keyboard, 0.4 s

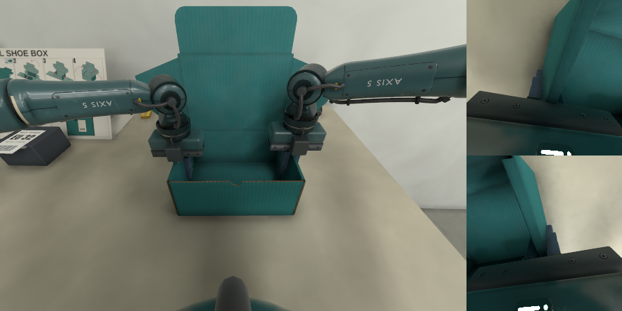R 136 324 352, 0 100 1, 100 0 0, 9. L -124 343 353, 0 100 1, 100 0 1, 9. Base. Head 0 39. Camera 384, 0 63 78, 100 0 0

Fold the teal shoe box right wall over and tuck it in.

R> a1 f20 x2 L> x9
